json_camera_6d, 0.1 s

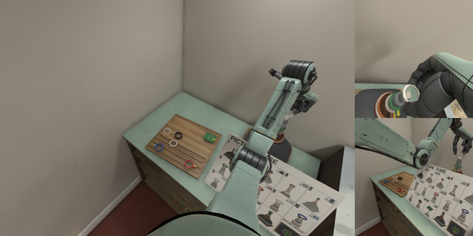R 504 -30 714, 1 69 72, 96 -21 19, 40, tips 19 25 149, 31 84 150, 8 85 149, -14 51 67. Base. Camera 819, 0 -69 -72
{"arm": {"position": [0.504, -0.030, 0.714], "rotation": [-0.286, -0.692, 0.662, 0.958, -0.213, 0.192], "gripper": 0.040, "thumb": [0.019, 0.025, 0.149], "index": [0.031, 0.084, 0.150], "middle": [0.008, 0.085, 0.149], "ring": [-0.014, 0.051, 0.067]}, "base": [0.000, 0.000, 0.000]}

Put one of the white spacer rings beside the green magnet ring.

{"arm": {"position": [0.512, -0.021, 0.726], "rotation": [-0.276, -0.698, 0.660, 0.961, -0.212, 0.177], "gripper": 0.025, "thumb": [0.020, 0.034, 0.147], "index": [0.030, 0.077, 0.149], "middle": [0.008, 0.082, 0.148], "ring": [-0.014, 0.051, 0.068]}, "base": [0.000, 0.000, 0.000]}
